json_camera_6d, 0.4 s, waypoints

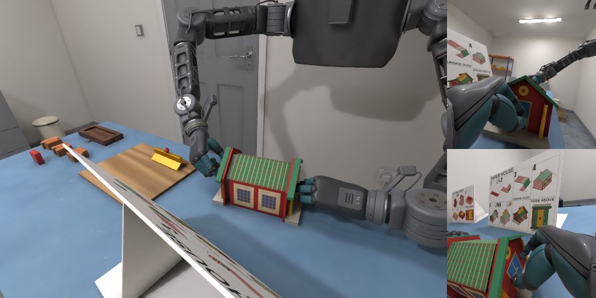R 8 58 593, 72 69 5, -38 46 -80, 19, tips 15 23 124, 15 71 126, 7 44 74, -10 40 66. L 184 89 534, -36 11 92, 90 31 32, 0, tips 14 -39 124, 18 -50 125, 6 -44 71, -10 -40 63. Base. Camera 397, -5 -87 -48
{"right": {"position": [0.008, 0.058, 0.593], "rotation": [0.582, -0.556, -0.594, -0.382, 0.458, -0.803], "gripper": 0.019, "thumb": [0.015, 0.023, 0.124], "index": [0.015, 0.071, 0.126], "middle": [0.007, 0.044, 0.074], "ring": [-0.010, 0.040, 0.066]}, "left": {"position": [0.184, 0.089, 0.534], "rotation": [0.253, -0.944, 0.213, 0.896, 0.311, 0.316], "gripper": 0.000, "thumb": [0.014, -0.039, 0.124], "index": [0.018, -0.050, 0.125], "middle": [0.006, -0.044, 0.071], "ring": [-0.010, -0.040, 0.063]}, "base": [0.000, 0.000, 0.000]}

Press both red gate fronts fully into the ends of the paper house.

{"right": {"position": [0.012, 0.059, 0.592], "rotation": [0.582, -0.556, -0.594, -0.381, 0.458, -0.803], "gripper": 0.020, "thumb": [0.016, 0.023, 0.124], "index": [0.015, 0.072, 0.125], "middle": [0.007, 0.044, 0.074], "ring": [-0.010, 0.040, 0.066]}, "left": {"position": [0.181, 0.088, 0.535], "rotation": [0.253, -0.944, 0.213, 0.896, 0.311, 0.316], "gripper": 0.000, "thumb": [0.014, -0.043, 0.122], "index": [0.018, -0.050, 0.124], "middle": [0.006, -0.044, 0.069], "ring": [-0.010, -0.041, 0.061]}, "base": [0.000, 0.000, 0.000]}
